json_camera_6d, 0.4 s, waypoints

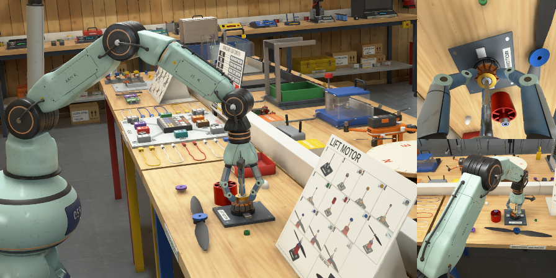R 91 150 1815, 6 97 25, -85 -8 52, 41, tips 0 -28 147, 25 14 146, -25 14 146. Base. Camera 662, -6 -97 -25
{"arm": {"position": [0.091, 0.150, 1.815], "rotation": [-0.521, 0.238, -0.820, -0.852, -0.081, 0.518], "gripper": 0.041, "thumb": [0.000, -0.028, 0.147], "index": [0.025, 0.014, 0.146], "middle": [-0.025, 0.014, 0.146]}, "base": [0.000, 0.000, 0.000]}

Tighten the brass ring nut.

{"arm": {"position": [0.092, 0.150, 1.814], "rotation": [-0.492, 0.241, -0.837, -0.869, -0.073, 0.490], "gripper": 0.036, "thumb": [0.000, -0.023, 0.147], "index": [0.021, 0.012, 0.146], "middle": [-0.021, 0.013, 0.146]}, "base": [0.000, 0.000, 0.000]}
